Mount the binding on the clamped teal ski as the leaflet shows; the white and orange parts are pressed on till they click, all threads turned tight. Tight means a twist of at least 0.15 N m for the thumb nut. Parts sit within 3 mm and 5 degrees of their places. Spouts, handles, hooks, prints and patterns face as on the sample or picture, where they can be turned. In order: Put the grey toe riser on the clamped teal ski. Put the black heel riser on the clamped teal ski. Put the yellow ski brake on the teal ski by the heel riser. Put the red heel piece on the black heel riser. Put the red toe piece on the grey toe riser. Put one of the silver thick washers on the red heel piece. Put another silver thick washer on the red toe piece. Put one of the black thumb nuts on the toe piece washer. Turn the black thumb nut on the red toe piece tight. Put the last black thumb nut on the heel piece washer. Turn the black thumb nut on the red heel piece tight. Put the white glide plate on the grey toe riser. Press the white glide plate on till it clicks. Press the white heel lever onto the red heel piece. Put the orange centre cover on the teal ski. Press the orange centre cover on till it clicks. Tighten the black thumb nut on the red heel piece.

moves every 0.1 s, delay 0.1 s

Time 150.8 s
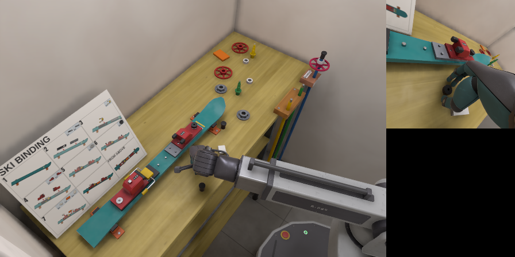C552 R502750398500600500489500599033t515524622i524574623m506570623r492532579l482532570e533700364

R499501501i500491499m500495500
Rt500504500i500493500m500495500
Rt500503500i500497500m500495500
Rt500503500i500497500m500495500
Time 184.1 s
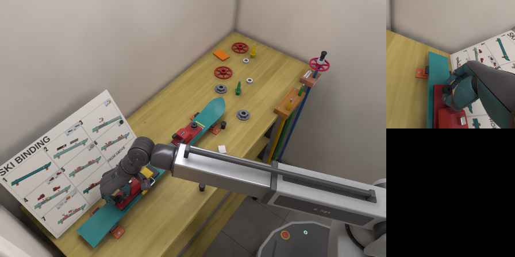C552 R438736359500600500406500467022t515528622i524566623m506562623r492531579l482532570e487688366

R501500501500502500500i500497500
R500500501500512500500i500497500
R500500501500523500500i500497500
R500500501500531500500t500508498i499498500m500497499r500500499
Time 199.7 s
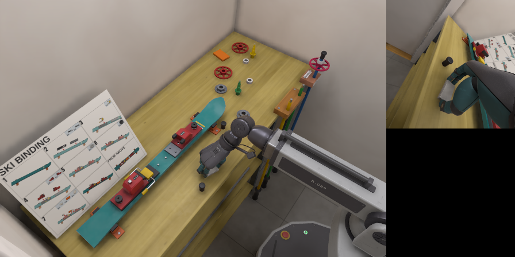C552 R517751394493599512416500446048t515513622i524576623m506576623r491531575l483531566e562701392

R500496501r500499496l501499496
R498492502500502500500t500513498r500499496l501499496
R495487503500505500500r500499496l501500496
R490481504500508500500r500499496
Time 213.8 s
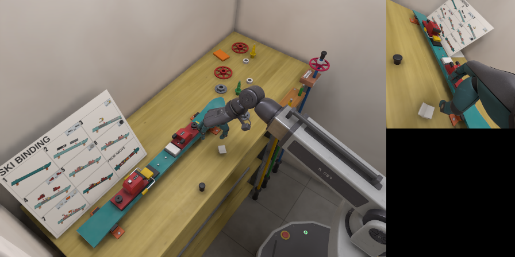C552 R522733419498600499400498500055t515513622i523582623m506582623r491531578l482532570e568687405

R522527501500491496500
R512520501500494497500
R506513501
hold
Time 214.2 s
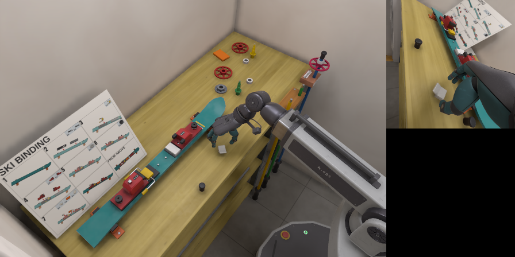C552 R529742419502600499400502491055t515513622i523582623m506582623r491531578l482532570e571693407

R500502500
hold
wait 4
R498503501500499500500t500503500i501498500m500496500
R498506501t500505500i501496500m500495500
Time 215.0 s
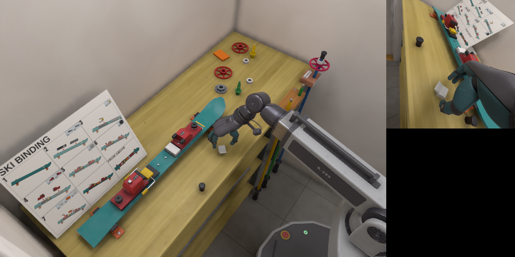C552 R529743419502600499400502491055t515513622i523582623m506582623r491531578l482532570e572694407

R498511502m500495500
R498514501501500501500i500496500m500495500
R498514501i500495500m500495500
R499511501t500501500i500495500m500495500
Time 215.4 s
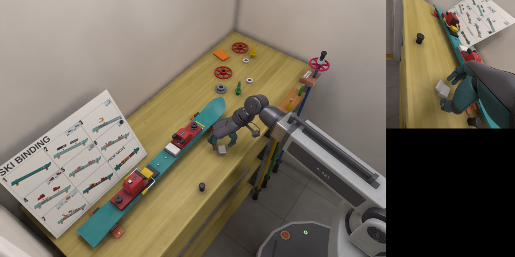C552 R528747419502600499401502490045t515517622i524578623m506576623r491531578l482532570e571698407

R500507501t500502500i500494500m500495500
R500504500t500503500i500494500m500495500
Rt500504500i500494500m500495500
Rt500505500i500494500m500495500
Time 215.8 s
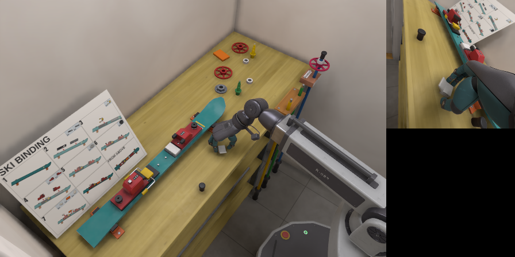C552 R528750419501600500401501490036t515519622i524571623m506570623r491531578l482532570e572700407

Rt500505500i500494500m500495500
Rt500505500i500494500m500495500
Rt500505500i500494499m501495500
Rt500503499i499498499m500499499
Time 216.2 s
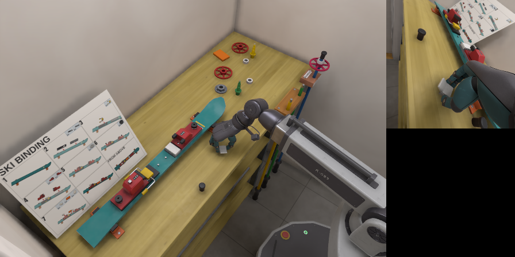C552 R528750419501600500401501490026t515523622i524564623m506564623r491531578l482532570e572700407

Rt501509497i499496499m500497498r500499497l501500499
Rt501515496i499494499m499495497r500499496l502499496
Rt501515496i499493499m500493498r500499496
Ri499492498m500493497r500499496l502499496
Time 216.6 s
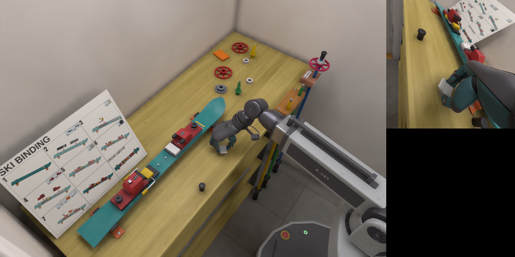C552 R528750419501600500401501490024t515525622i524564623m506563623r491531577l482532569e572700407

Rr500499496l501499496
Rt502514496r500499496l501499496
Rr500499496l501499496
Rr500499496l501500496
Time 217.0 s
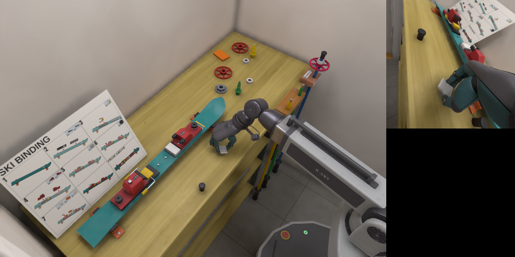C552 R528750419501600500401501490023t515525622i524563623m506563622r492529572l483531563e572700407

Rr500499496
R499498501r500499496l500500498
R499495500r500500496l500500498
R497488499
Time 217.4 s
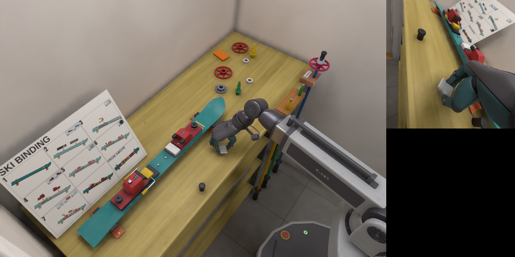C552 R528750419501600500401501490023t515525622i524563623m506563622r492528568l484530559e572700407

R494480497500501500500
R488473494502503503500m499493498r500500497l500501500
R482467489504505505500
R474466483503508507500
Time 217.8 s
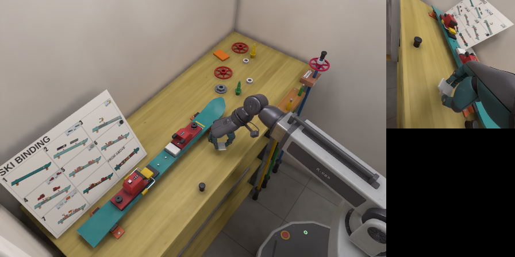C552 R526742418500600501400500492023t515525622i524563623m506563622r492528566l483531557e570694405

R467468479503510508500
R461472476502511508500
R458476475501511508500
R457480474501511510500
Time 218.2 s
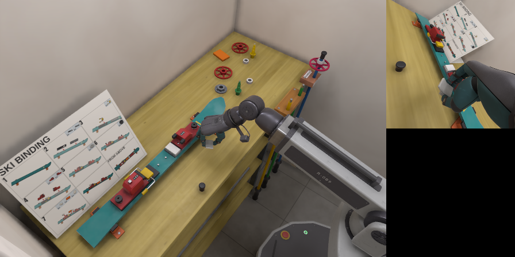C552 R512728409490599507401490506023t515525622i524563623m506563623r492528565l483531557e564685393

R457483473501512512500
R457485473499512512500
R456487473498512510500
R454489473496512506500
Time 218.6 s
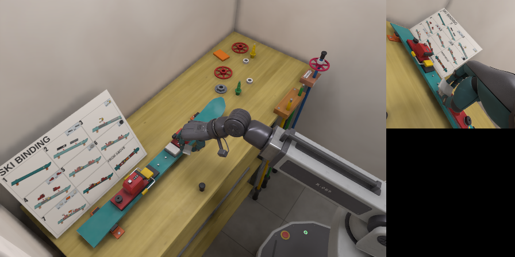C552 R490718396475596510407473525023t515525622i524563623m506563623r492528565l483531557e549682375

R453491473494512502500
R452493473493512497500
R452495473493512494500
R452499474493512492500
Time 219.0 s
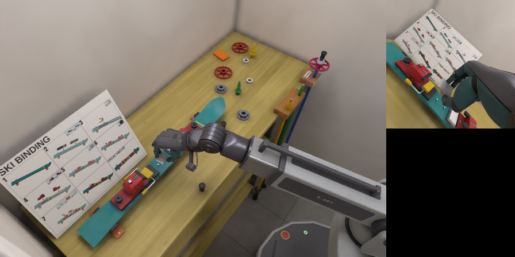C552 R469715384477597507413477544023t515525622i524563623m506563623r492528565l483531557e527677363

R454503475494512490500
R460508478495510488500
R467512482496508488500
R478512489497505491500
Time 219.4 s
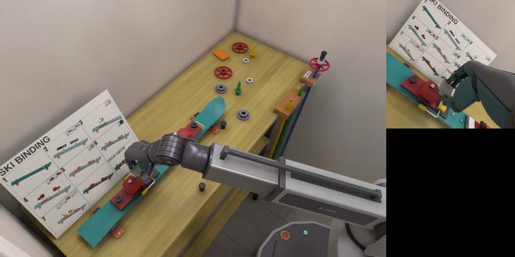C552 R453716374491600502419492558023t515525622i524563623m506563623r492528565l483531557e506674356

R488510495498503494500
R496505498
R499501500
hold
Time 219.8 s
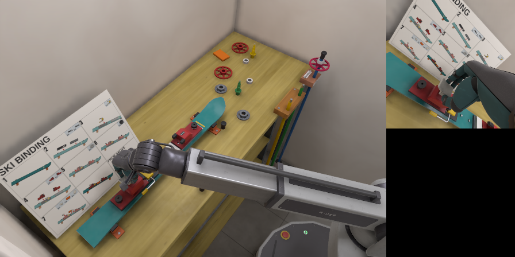C552 R447721370501600499422502562023t515525622i524563623m506563623r492528565l483531557e495674353

hold
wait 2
R501499502
hold
hold
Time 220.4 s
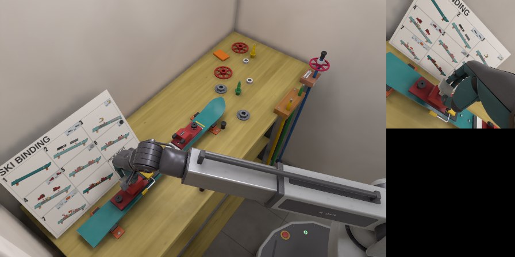C552 R447721371501600499422502562023t515525622i524563623m506563623r492528565l483531557e495674353

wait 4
R499501501
R499503502501498500500
R499505502501497500500
R500505502
R500505501
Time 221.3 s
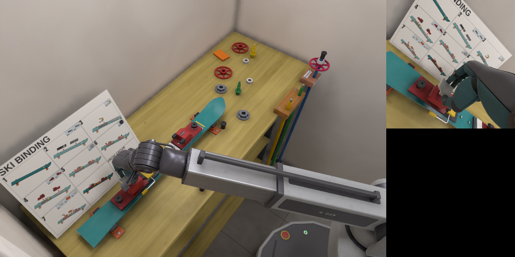C552 R447722371501600500420501560023t515525622i524563623m506563623r492528565l483531557e495676354

R500505501
R500505501
R500505501
R500505501
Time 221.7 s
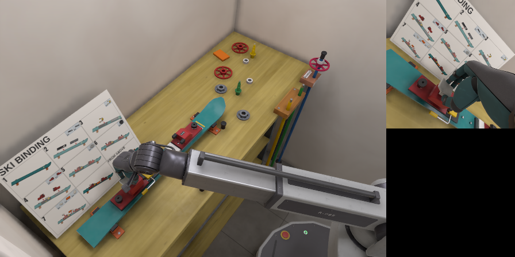C552 R447724371501600500420501560023t515525622i524563623m506563623r492528565l483531557e495678354

R500504501
R500504501
R500504501
R500504501
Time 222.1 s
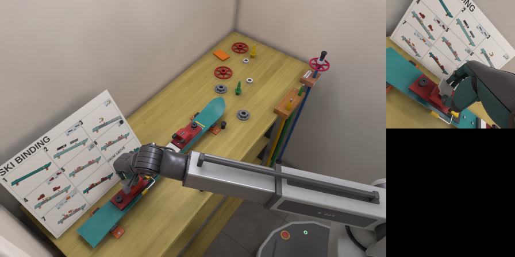C552 R447726371501600500420501560023t515525622i524563623m506563623r492528565l483531557e495679354

hold
hold
R500500501
hold
hold
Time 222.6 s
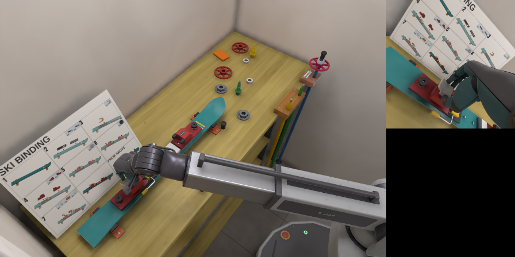C552 R447726371501600500420501560023t515525622i524563623m506563623r492528565l483531557e495680354

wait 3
Rt501507498i499496499m500496498
R500501500t500499500i500499500m500499500r500500501
Ri500501500m500501500r500500501
R500500501m500501500r500500499
Rt500499500i500501500m500501500r500500499
R500499501i500501500m500501500
R500496501t500495500i500506500m500505500r500500501
R500493501t500493500i500510500m500511500r500500504l499501504
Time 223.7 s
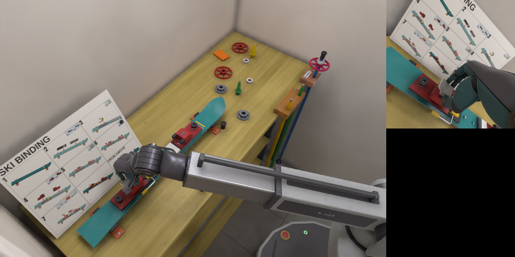C552 R447726371501600500420501560028t515522622i524566623m506565623r492528565l483531557e495679354

R502488504500501500500t500491500i500513500m500514500r499502509l500500508
R504483509500503501500t500490500i499513500m500514500l500500510
R510480518500506503500t500489500i499512500m500512500r500501504
R516481528500509506500t500489500i500511500m500511500r500501503l500501505
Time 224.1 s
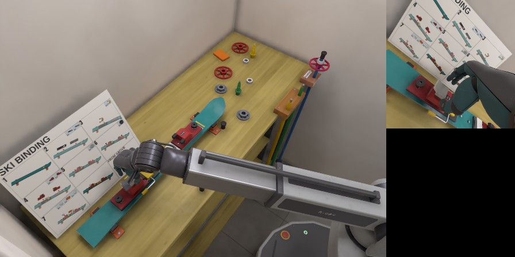C552 R448721372500600500421500562051t515513622i524579623m506579623r492530573l482531564e496675355

R522485538500513509500t500490500i500510499m500510500r500501503
R525491544500515510500t500494500
R527496547500516510500t500498500l500501502
R528500548500517509500t500501500
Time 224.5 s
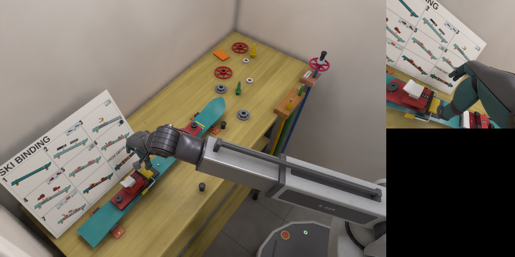C552 R456715387489599500434492575076t515501622i524592622m506592623r492531577l482532569e507673363

R528502548500517509500l500500502
R527503547501517510500
R527504547501517510500l500500501
R527505547501516510500
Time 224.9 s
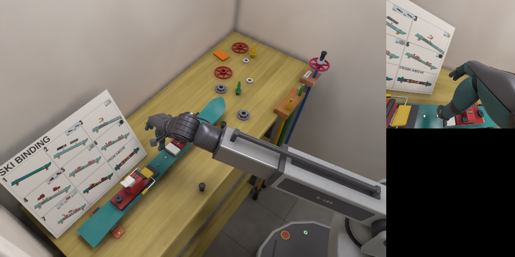C552 R468715408474597505457484589076t515502622i524593622m506593623r492531578l482532570e519676374

R527506547502516510500
R527507547502516510500
R527507547502516509500
R527508547502516509500
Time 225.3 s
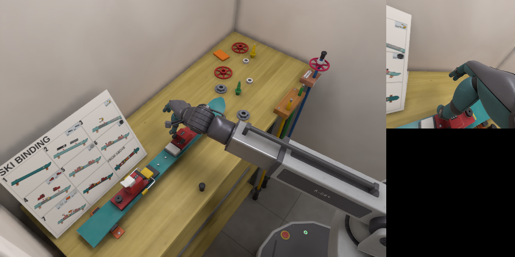C552 R481717431461591515485477596076t515502622i524593622m506593623r492531578l482532570e531684388

R526508546501516509500
R526509546500516508500
R525509547499516505500
R525509547498516503500
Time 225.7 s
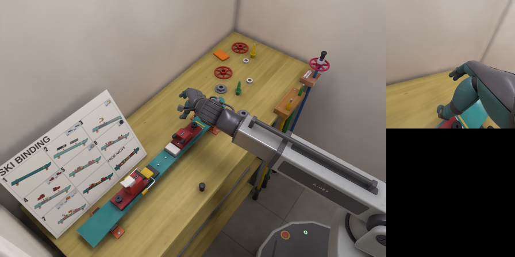C552 R492720449455586525508476597076t515502622i524593622m506593623r492531578l482532570e536688397

R525510547497516502500
R525510547495516500500
R524510546494516499500
R524510546493516498500
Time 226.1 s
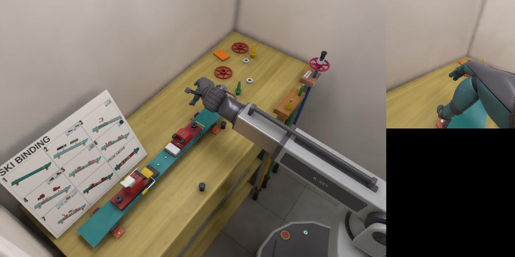C552 R503724470458586531532482593076t515502622i524593622m506593623r492531578l482532570e538690412

R524511546493516498500
R524512546493515498500
R524513546493516497500
R523515546492516497500
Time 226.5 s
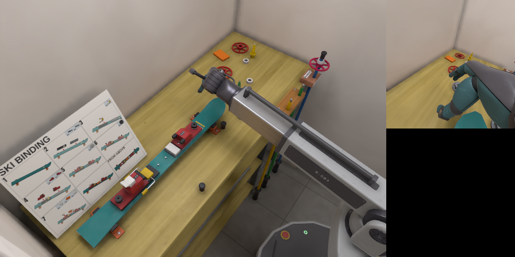C552 R516730492468590530555492583076t515502622i524593622m506593623r492531578l482532570e537691437

R522517545492516497500
R522519543492515496500
R519520537492513495500
R515519530492510495500
